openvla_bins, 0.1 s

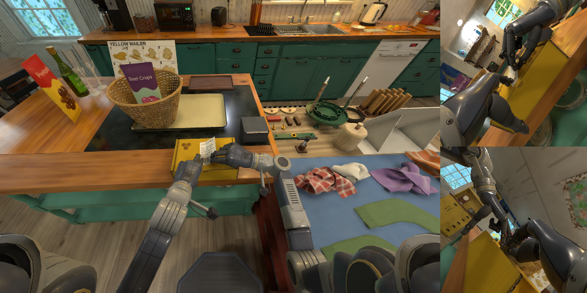R -22 49 586, -85 7 53, -50 -45 -74, 0, tips 15 41 124, 23 52 125, 6 51 126, -10 43 56, -22 42 51. L -96 104 590, -13 20 97, -31 92 -23, 96, tips 15 12 123, 24 -108 123, 6 -107 125, -10 -40 66, -21 -39 60. Base. Head 0 49. Camera 579, 0 -65 -76

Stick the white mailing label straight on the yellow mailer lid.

128 128 128 128 128 128 1 128 128 128 128 128 128 128 128 128 128 128 128 128 128 128 128 128 128 128 128 128 255 128 128 128 128 128 128 128 128 128 128 128 128 128 128 128 128 128 128 128 128
